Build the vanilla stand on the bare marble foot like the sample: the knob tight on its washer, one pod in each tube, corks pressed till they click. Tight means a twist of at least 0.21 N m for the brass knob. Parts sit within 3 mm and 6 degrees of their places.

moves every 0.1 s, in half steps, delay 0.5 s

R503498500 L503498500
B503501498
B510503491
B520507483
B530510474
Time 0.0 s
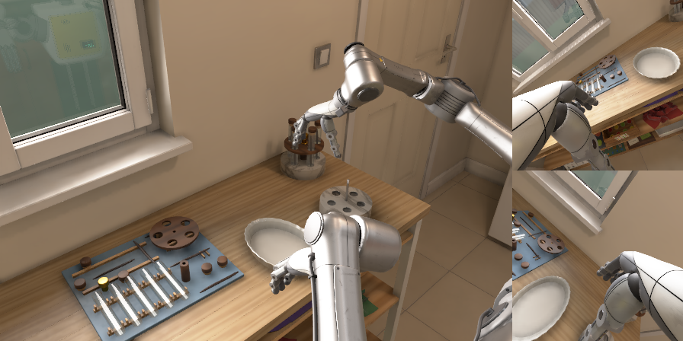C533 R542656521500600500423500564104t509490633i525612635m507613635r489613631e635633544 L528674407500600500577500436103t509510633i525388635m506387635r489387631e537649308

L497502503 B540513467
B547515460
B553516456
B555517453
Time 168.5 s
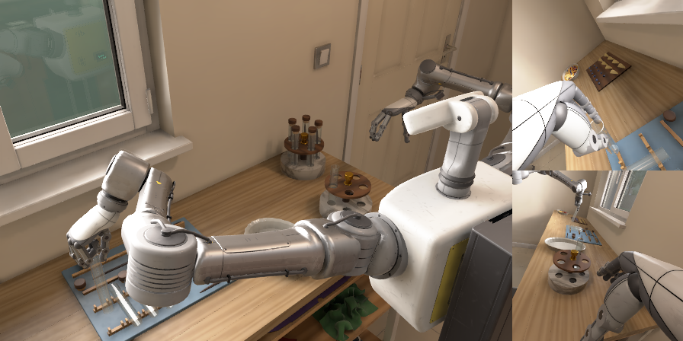C533 R618694601488593465403482484104t509490633i525612635m506613635r489613631e705650562 L409688449500600500579500561011t515468634i517431635m507452570r489454561e467629382

Lt500493498
Lt500493498
L503496500t500490497i501509498r500500501
L510488510500504500500t501481494i503519495m500500501
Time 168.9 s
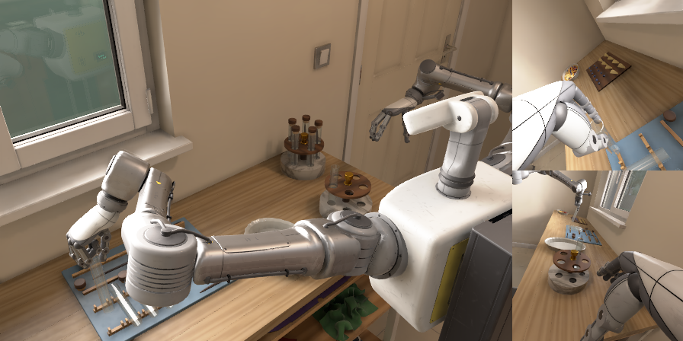C533 R618694601488593465403482484104t509490633i525612635m506613635r489613631e705650562 L409688449500600500579500561011t515468634i517430635m507452570r489454561e466629382

L523480525500512500500t502471489i505528489
L547478558501524499500t502471488i505529488m500500499r500500499
L569480587504536499500t502470488i501529487m500500498
L583484604504542499500t503471488r500499498
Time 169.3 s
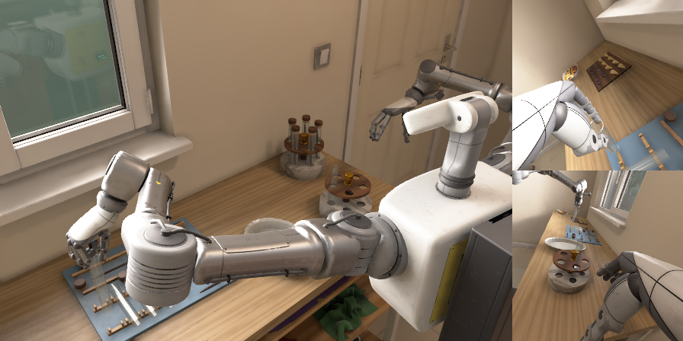C533 R618694601488593465403482484104t509490633i525612635m506613635r489613631e705650562 L409688449500600500579500561010t516467634i517430635m507452570r489454562e467629382

L586488610504546499500t503470488e483488548
L587490611504546499500t503470488m500499499e483484557
L588488613504546499500t503470488
L588488610504546496500t503470488
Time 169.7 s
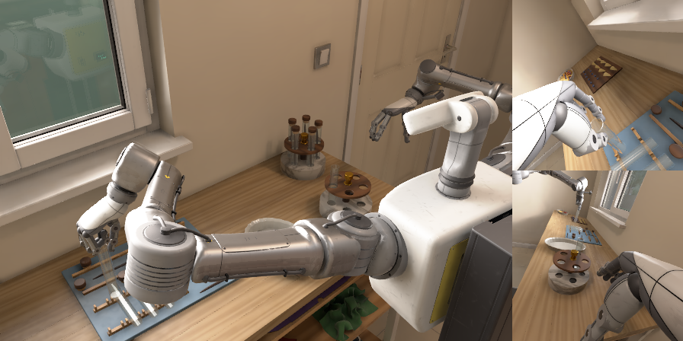C533 R618694601488593465403482484104t509490633i525612635m506613635r489613631e705650562 L417685460501600501587499549008t516467634i516432635m507452569r489454562e465628385

L591488610504548496500t503470488
L596490605506548497500t503470488
L600490601506548497500t502470488e489484574
L605488595506548497500t502470488e493482572
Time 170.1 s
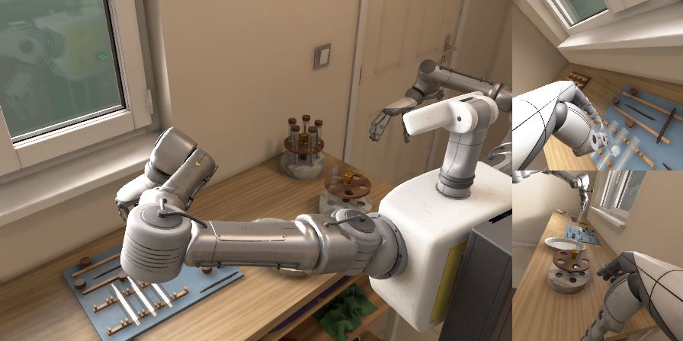C533 R618694602488593465403482484104t509490633i525612635m506613635r489613631e705650562 L437682485502600503599498515009t516467634i516432635m507451568r489453560e462626395

L611488587506548497500t502470488e496486575
L617490581506548497500t502470488e498490574
L619490576506548497500t502470488e502488575
L624490568506548497500t502470488e505488575
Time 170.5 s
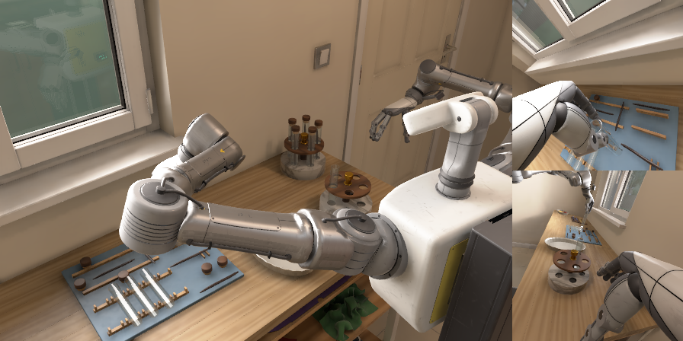C533 R618694602489593465403482484104t509490633i525612635m506613635r489613631e705650561 L454681505504600504599496485009t516467634i516432635m507451568r489453560e459623410

L628490561504548496500t502470488e508490578
L632488554504548496500t502470488e510490578
L635490546506548497500t502470488e516492580
L636490539506546497500t502470488e518494579
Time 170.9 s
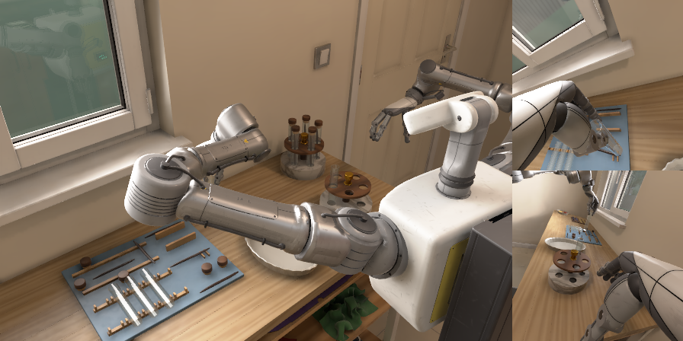C533 R618695602488593465403482484104t509490633i525612635m506613635r489613631e705650561 L477679522507600505588496453009t516467634i516432635m507451568r489453560e459620425

L637490534504546496500t502470488e525488580
L639488530504544496500t502470488
L639488527504544496500t502470488
L640490526504544496500t502470488
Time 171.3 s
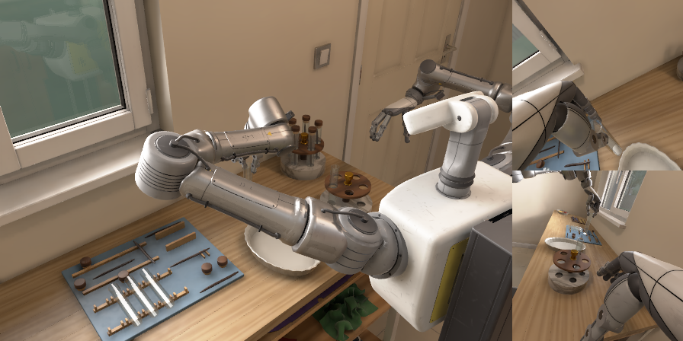C533 R618695602488593465403482484104t509490633i525612635m506613635r489613631e705650561 L507677535510599505565497424009t516467634i516432635m507451568r489453560e461617441

L640490526504544496500t502470488e544496589
L637490523506544497500t502470488e550496586
L633490522506542497500t502470488e553500583
L618494520504536496500t502470488e551506576
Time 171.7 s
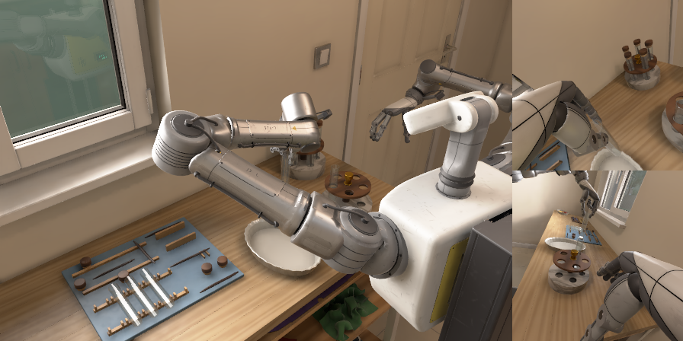C533 R619695602488593465403482484104t509490633i525612635m506613635r489613631e705650561 L532675541512599503542498409009t516467634i516432635m507451568r489453560e467615458

L599496516504530496500t502470488e546508562
L564502509503520497500t502470488
L530506504503510497500t501470488
L508506500t501470488
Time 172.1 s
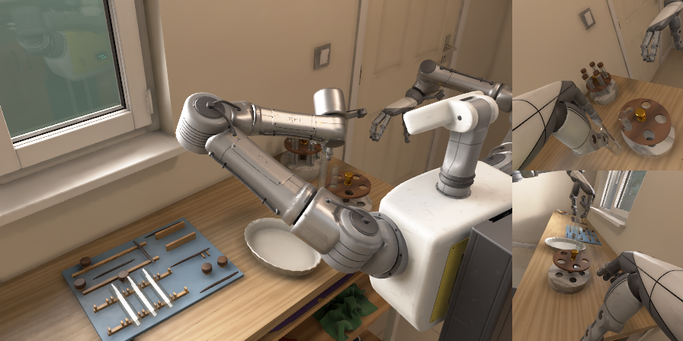C533 R619695602488593465403482484104t509490633i525612635m506613635r489613631e705650561 L560674546514599502512500401009t516467634i516432635m507451568r489453560e478613475

L500502497t501470488
Lt501470488
Lt501470488
Lt501470488
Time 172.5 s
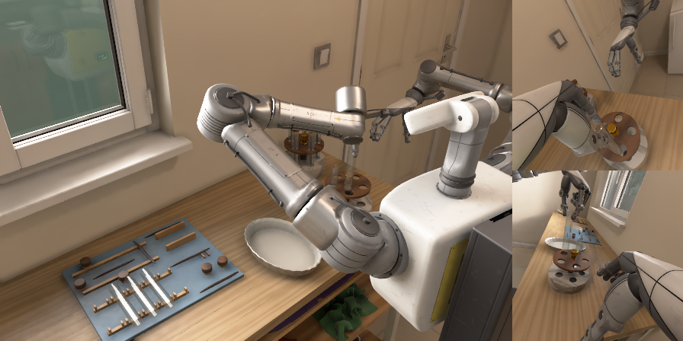C533 R619695602488593465403482484104t509490633i525612635m506613635r489613631e705650561 L575674549515599501497502400009t516467634i516432635m507451568r489453560e485614484

Lt501470488
Lt501470488
L497498494t501470488
Lt501470488
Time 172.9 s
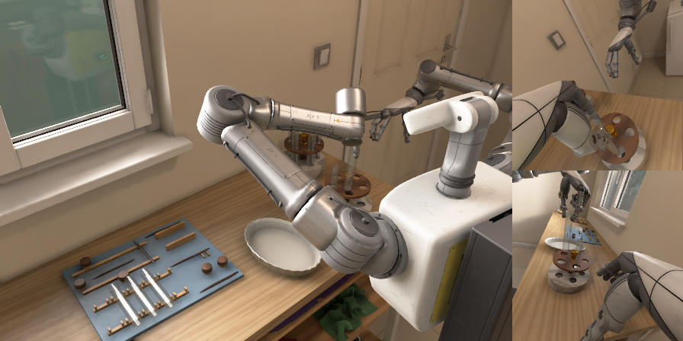C533 R618694602488593465403482484104t509490633i525612635m506613635r489613631e705650561 L575675549516599501497502400009t516467634i516432635m507451568r489453560e485615485

Lt501470488
Lt501470488
Lt501470488
L499500499499500499500t501470488
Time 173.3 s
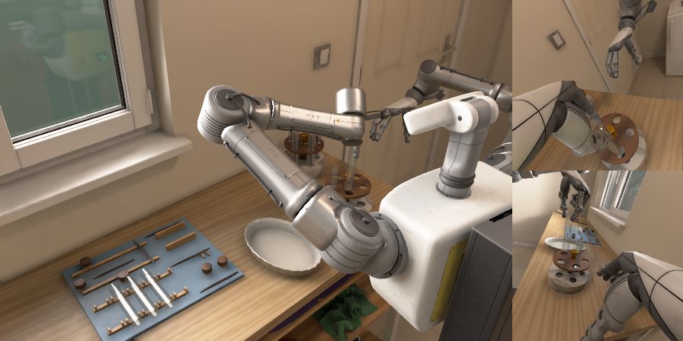C533 R619695602488593465403482484104t509490633i525612635m506613635r489613631e705650561 L575675549516599501497502400009t516467634i516432635m507451568r489453560e485615485

L501504499497500497500t501470488
L501508499t501470487
L501508499500500497500t501470487
L500506497t501470488
L499506496t500477492i504522492
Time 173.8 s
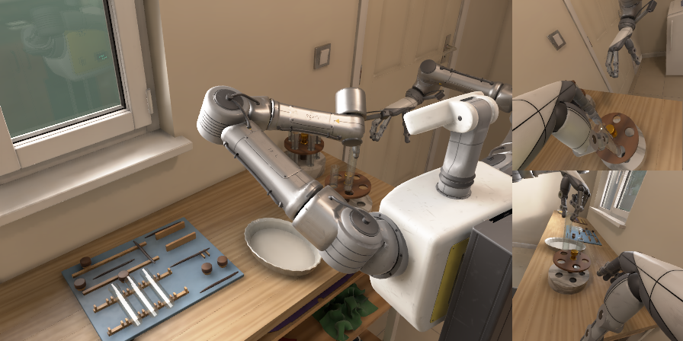C533 R619695602488593465403482484104t509490633i525612635m506613635r489613631e705650561 L575675549516599501497502400009t516467634i516432635m507451568r489453560e484615485

L499506496t498485496i502514496m500500499r500500499
L500506497t498486496i502513496
L500504497t498486496i502513496
L500502497t498485495
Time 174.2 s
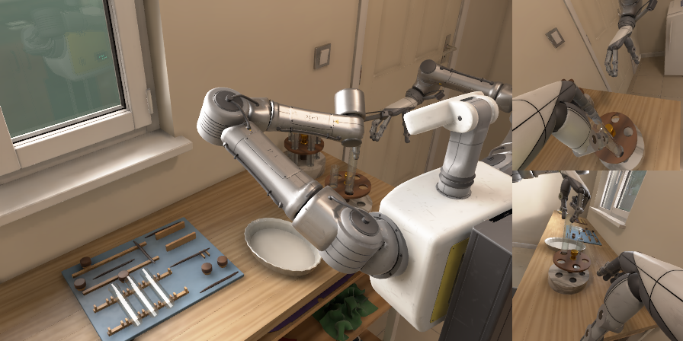C533 R619695602488593465403482484104t509490633i525612635m506613635r489613631e705650561 L575677549518598500497501400009t516467634i516432635m507451568r489453560e484617485

Lt498485495m500500501r500500501
Lt498485496
Lt498486496
L500502497t498486496
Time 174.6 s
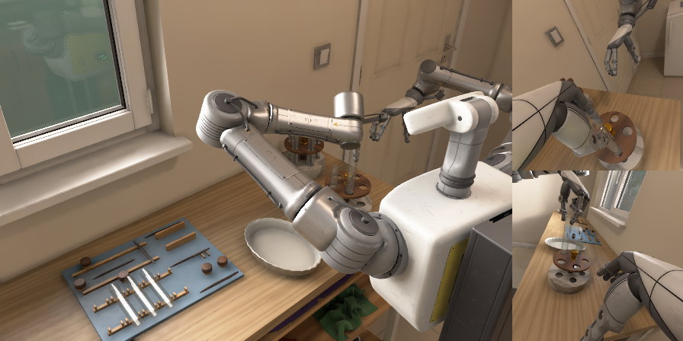C533 R618695602488593465403482484104t509490633i525612635m506613635r489613631e705650561 L575678549518598500497501400010t516468634i517432635m507451567r489453559e484618486

L499510496t498485496
L499524496t498485496
L499538496t498485496
L500550497t498485496
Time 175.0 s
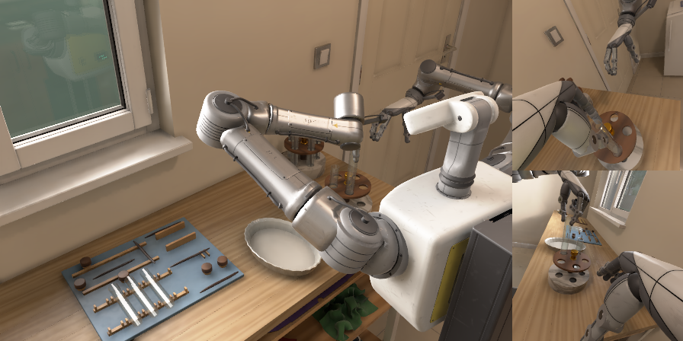C533 R618694602488593465403482484104t509490633i525612635m506613635r489613631e705650561 L575679549518598500497501400010t516467634i517432635m507451568r489453560e484618486

L499556499t498485495
L500550497t498485495e503536517
L499538496t498485495e503526511
L499522496t498486496e501518507
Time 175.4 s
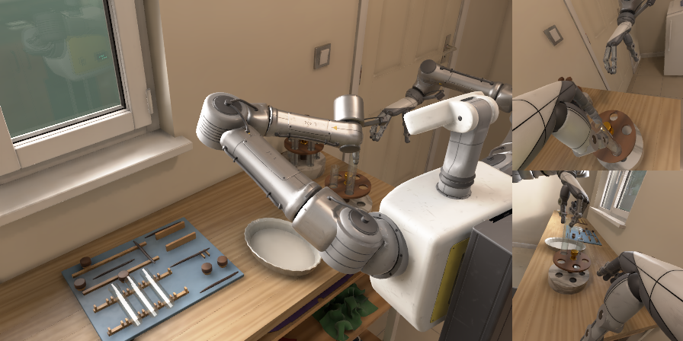C533 R619694602488593465403482484104t509490633i525612635m506613635r489613631e705650561 L576683549518598500497501400010t516467634i517432635m507451568r489453560e483622487

L499514496t498486496e499516504
Lt498486496e500508503
L500500497t498486496
Lt498486496
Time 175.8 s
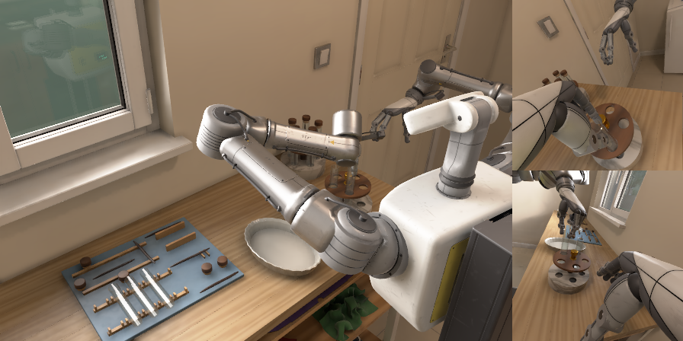C533 R618695602488593465403482484104t509490633i525612635m506613635r489613631e705650561 L575694549518598500497501400010t516467634i517431635m507451568r489453560e483629490

Lt498486496
Lt498486496
L500500497t498486496
L500506497t498486496
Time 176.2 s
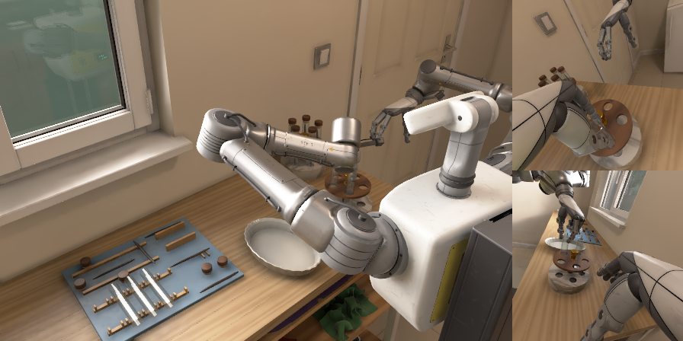C533 R618695602488593465403482484104t509490633i525612635m506613635r489613631e705650561 L575696549518598500497501400010t516467634i517431635m507451568r489453560e483631491

L500508497t498486496
Lt498486496
Lt498486496
Lt498486496
Lt498486496
Lt499493498i501507498
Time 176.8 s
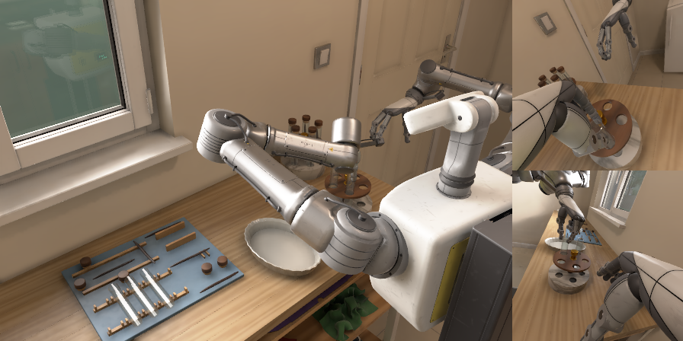C533 R619695602488593465403482484104t509490633i525612635m506613635r489613631e705650561 L576697549518598500497501400010t516467634i517431635m507451568r489453560e483632491

Lt500499500i500501500
Lt500501500i500499500
hold
Lt500501500i500499500
hold
Lt499505500i500495500
Lt499505500i500495500m500501505r500502505
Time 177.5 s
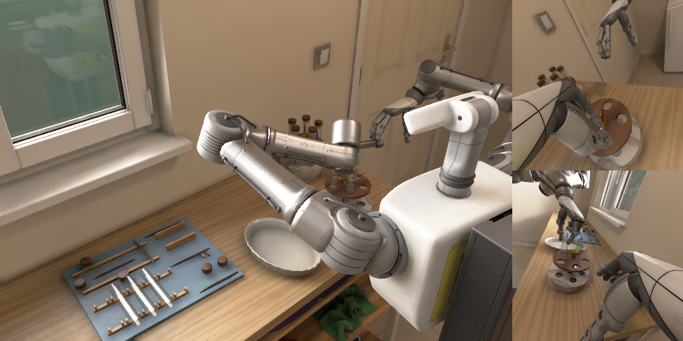C533 R618695602488593465403482484104t509490633i525612635m506613635r489613631e705650561 L576697549518598500497501400013t515469634i517429636m507451568r489453560e483632491

Lm500501506r500503507
Lm500500506r500503507
Lt500501500m500500506r500501506
Li499499500m500501505
Lm500501504
Lr500500501
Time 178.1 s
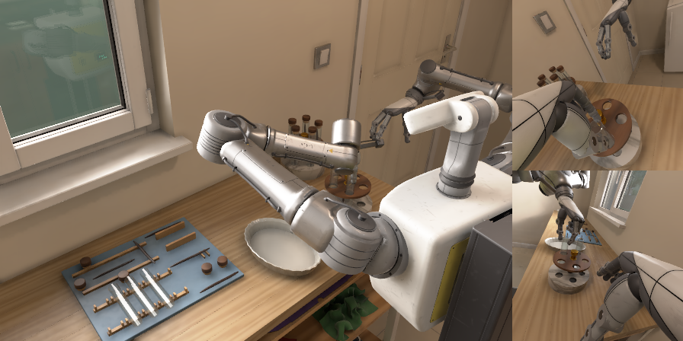C533 R618694602488593465403482484104t509490633i525612635m506613635r489613631e705650561 L576697549518598500497501400019t515474634i517424636m507452572r489455565e483632491

Lm500500502
hold
hold
L497480497t500499500i500502500
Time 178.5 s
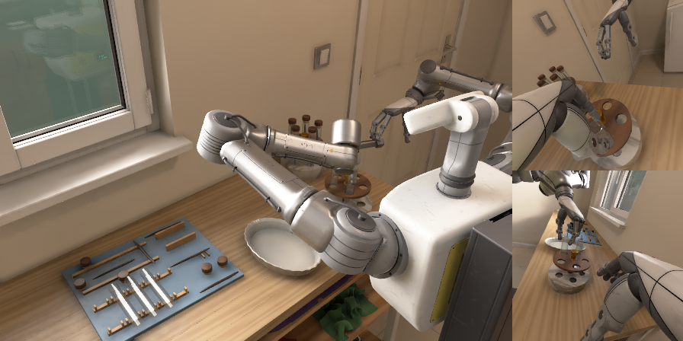C533 R618695602488593465403482484104t509490633i525612635m506613635r489613631e705650561 L576697549518598500497501400020t514475634i516423636m507453579r489456571e483632491

L489460494499498501500
L459438488497486500500
L423434481496474496500
L387460473493464493500
L364494470491458492500e436492403
L357516468490456493500
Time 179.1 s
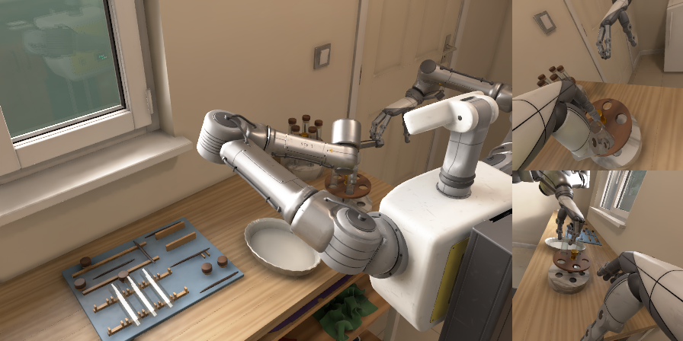C533 R618695602488593465403482484104t509490633i525612635m506613635r489613631e705650561 L575695549518598500497501400020t514474634i516424636m507453580r489456571e482629490

L357522468490456493500
L358524467490454493500
L357524466491454494500
L357524463490454496500e468512407
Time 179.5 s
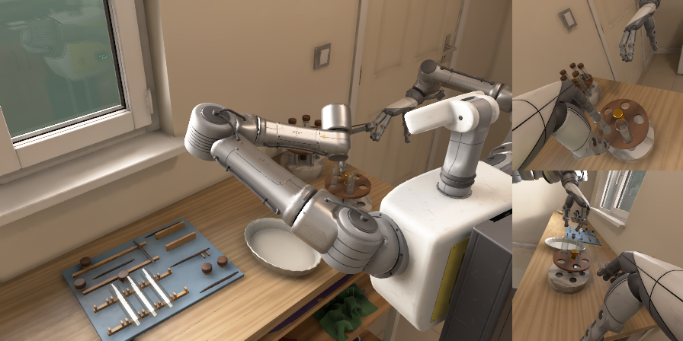C533 R618694601488593465403482484104t509490633i525612635m506613635r489613631e705650561 L554686544522598501520496402019t515474634i516425636m507453580r489456571e471624473

L358524459490452493500e478508411
L361524456490452493500e482506412
L361524450490452493500e488508415
L364524444490452493500e492508419
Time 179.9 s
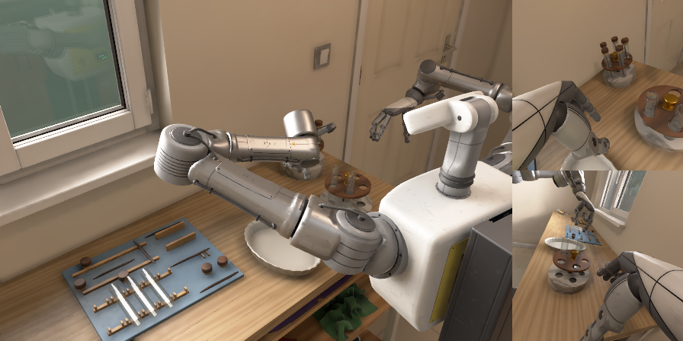C533 R619695602488593465403482484104t509490633i525612635m506613635r489613631e705650561 L526690538527596502549488414019t515474634i516425636m507453580r489456571e461627452

L367524439490452493500e497508426
L369524433489452494500e498506428
L374524429489452494500e501508434
L376524423490452493500e505506438
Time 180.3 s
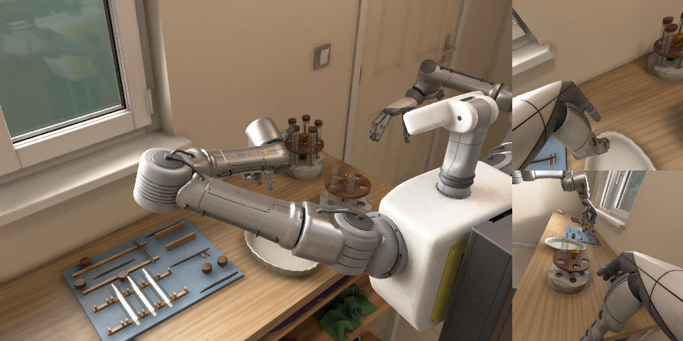C533 R618695602488593465403482484104t509490633i525612635m506613635r489613631e705650561 L497695530532595505574479436019t515474634i516425636m507453580r489456571e456628432

L381526419490452493500e507504442
L383526413490450493500
L388524409489450494500
L389524405489452494500
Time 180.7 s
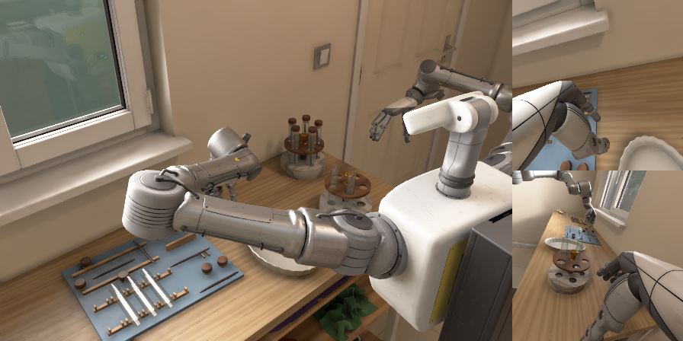C533 R618694602488593465403482484104t509490633i525612635m506613635r489613631e705650561 L474699519534594509588472462019t515474634i516425636m507453580r489456571e456630416

L393524403489452494500
L395524402490452493500
L395524405490452493500
L400524410490456493500
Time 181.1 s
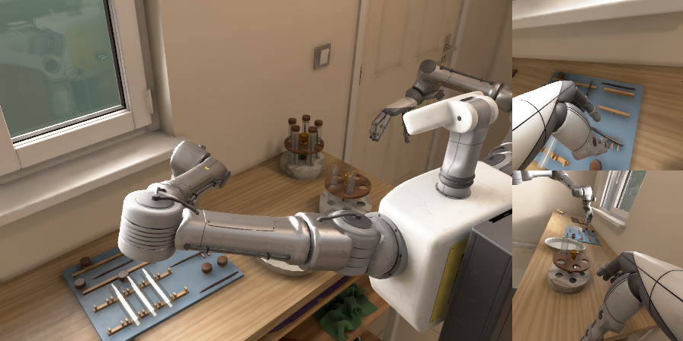C533 R618694601488593465403482484104t509490633i525612635m506613635r489613631e705650561 L449705503536592515593464496019t515474634i516425636m507453580r489456571e458631403

L410526417490460496500e497504506
L430532434491468497500
L453538456494478500500
L477536478497488500500
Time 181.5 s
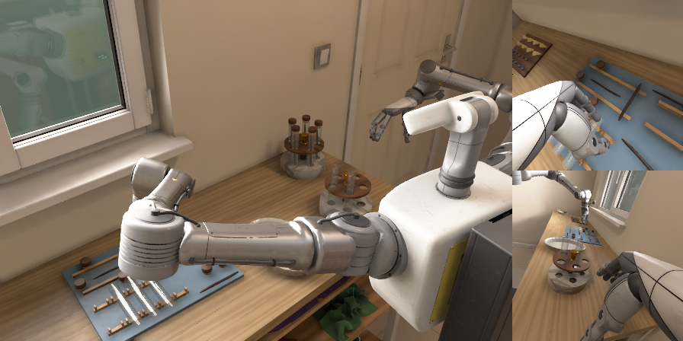C533 R618694601488593465403482484104t509490633i525612635m506613635r489613631e705650561 L427710483535591521587460530019t515474634i516425636m507453580r489456571e460632396

L493526493
L503512500
hold
hold
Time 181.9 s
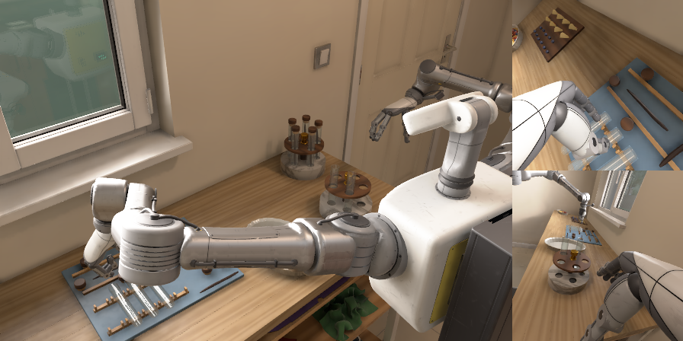C533 R618694601488593465403482484104t509490633i525612635m506613635r489613631e705650561 L410716468533591525574459553019t515474634i516425636m507453580r489456571e459633396

hold
L501498499
hold
L503498500
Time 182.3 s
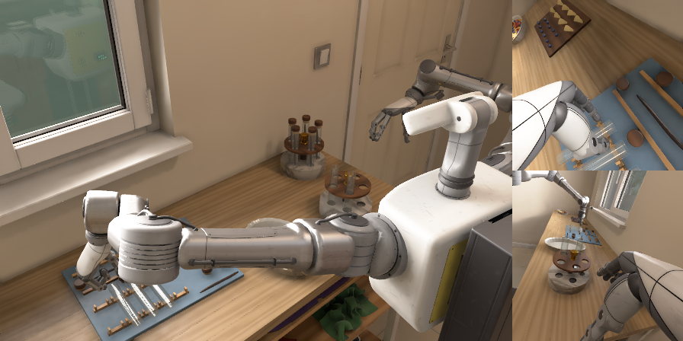C533 R618694601488593465403482484104t509490633i525612635m506613635r489613631e705650561 L408721466532591525572459556019t515474634i516425636m507453580r489456571e459634397

hold
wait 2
L501502499
L501510499
L501520499
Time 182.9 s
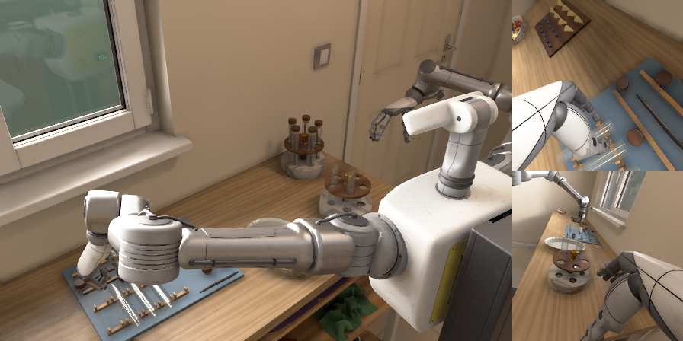C533 R618694601488593465403482484104t509490633i525612635m506613635r489613631e705650561 L408721467532591525572459556019t515474634i516425636m507453580r489456571e459634397

L501530499
L503534497
L503532497
L501524499
L501516499
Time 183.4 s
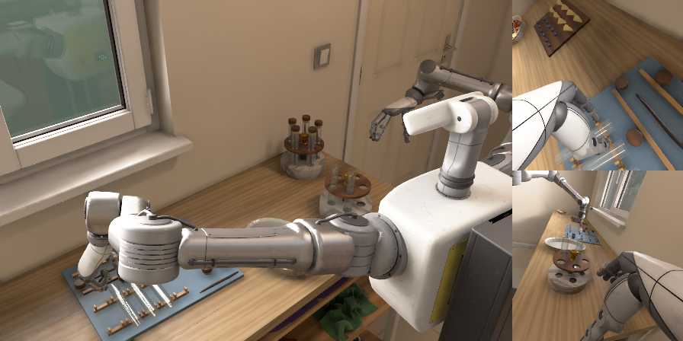C533 R618694601488593465403482484104t509490633i525612635m506613635r489613631e705650561 L408723467532591525572459556019t515474634i516425636m507453580r489456571e458635398

L501506499
hold
hold
L501498499t500499500i500503500
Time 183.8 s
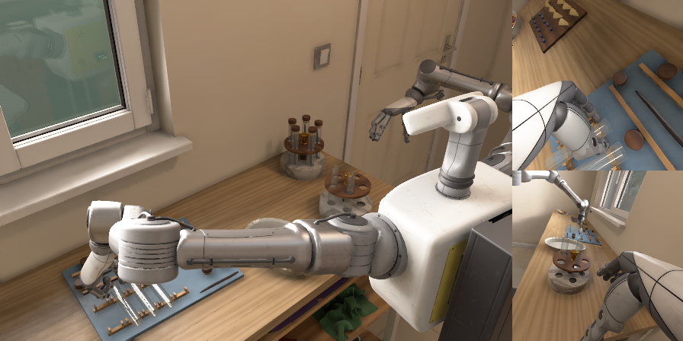C533 R618694601488593465403482484104t509490633i525612635m506613635r489613631e705650561 L408730467532591525572459556019t515474634i516425636m507453580r489456571e458637399

Lt501496500i500506500
Li500506500
Lt501496500i501507500
Lt501496500i500502499
Lt500497499i500505498
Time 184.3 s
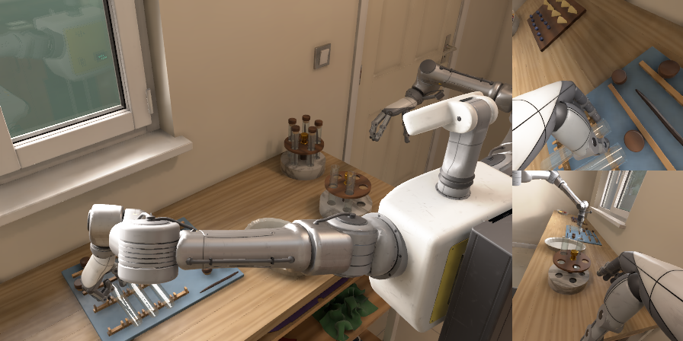C533 R618694601488593465403482484104t509490633i525612635m506613635r489613631e705650561 L408731467532591525572459556018t515474634i516425636m507453580r489456571e457637400

Lt501493498i501509497m500500497r500500497
Lt500494498
Lt500493498m500500496r500500497
Lt500493499i501507499m500500497r500500497
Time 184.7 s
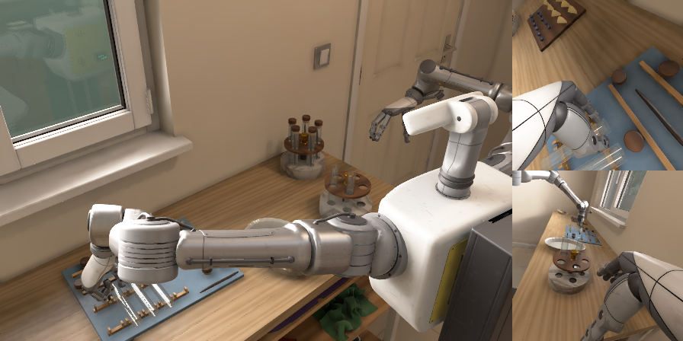C533 R618694601488593465403482484104t509490633i525612635m506613635r489613631e705650561 L408731467532591525572459556013t515470634i517430636m507453580r489456571e457637400

Lt501493499m500500497r500500497
Lt501493499m500500497r500500497
Lt501493499m500500497r500499497
hold
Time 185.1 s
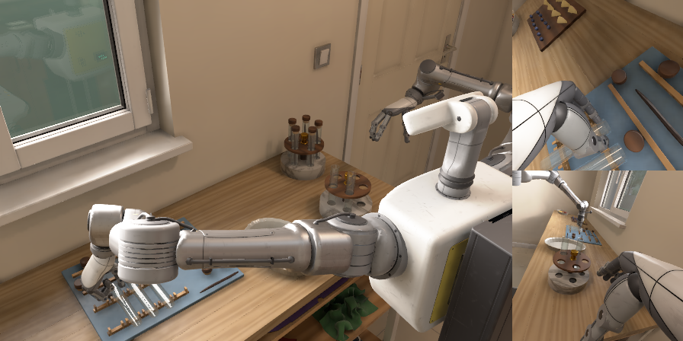C533 R618694601488593465403482484104t509490633i525612635m506613635r489613631e705650561 L408731467532591525572459556012t515470634i517432635m507453577r489456568e457637400

L500494497t500494499m500500497r500499498
L500486494499500501500
L501470493496500504500
L507454490493500510500
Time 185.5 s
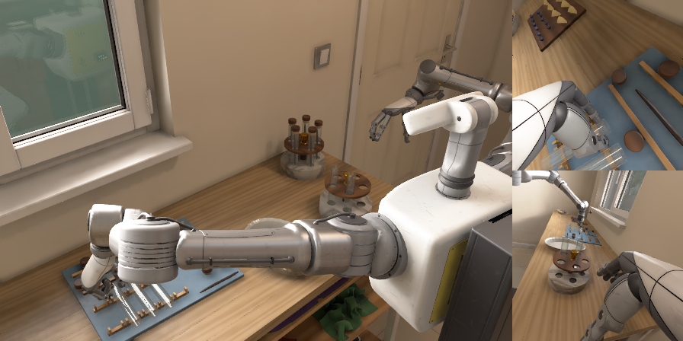C533 R618694601488593465403482484104t509490633i525612635m506613635r489613631e705650561 L408731467532591525572459556012t515470634i517431636m507452573r489456564e457637400

L515438487487500516500
L524428484482500521500t501493498m499499499r500499499
L532422481480500526500
L537422474479500527500
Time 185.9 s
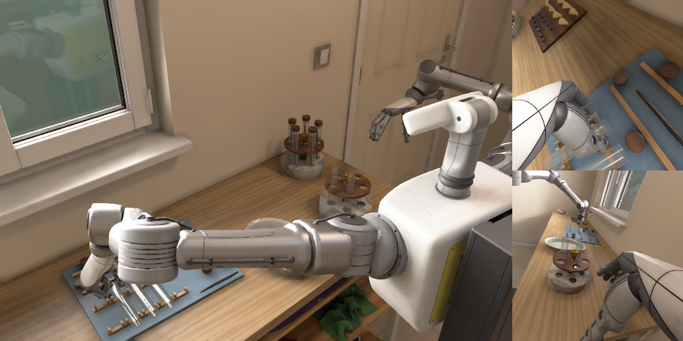C533 R618694601488593465403482484104t509490633i525612635m506613635r489613631e705650561 L408729466531592524573461556012t515470634i517431636m507452571r489455562e458636399

L538418467479500527500
L537416466479500524500
L525412474486500514500
L513414487492500506500
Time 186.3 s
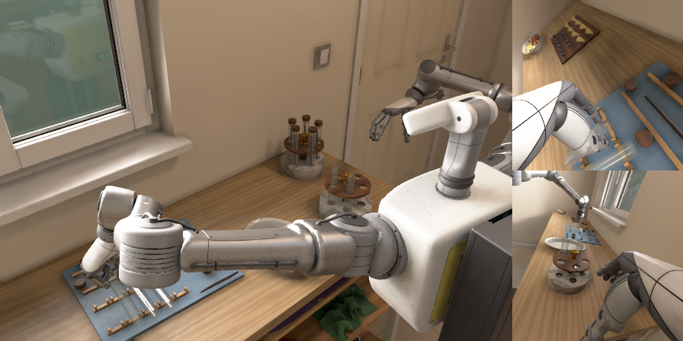C533 R618694601488593465403482484104t509490633i525612635m506613635r489613631e705650561 L412713462515598512578481560012t515470634i517431636m507451570r489454561e461633393

L504432496
L501456499
L501478499
hold
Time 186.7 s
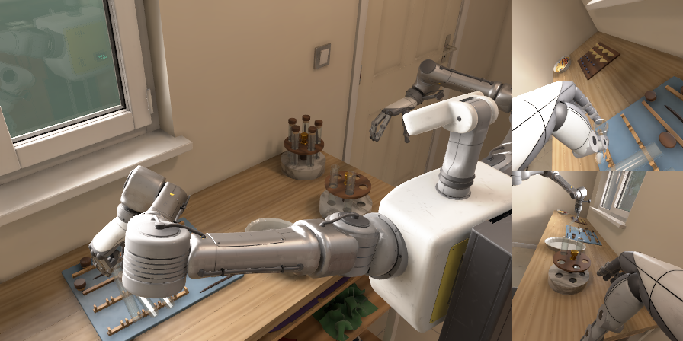C533 R618694601488593465403482484104t509490633i525612635m506613635r489613631e705650562 L417698456500600501579499561012t515470634i517431636m507451570r489454561e464630387

hold
L501498499
L503496500t501490498i501510497r500500501
L513490510503504500500t502481494i503519493m500501501
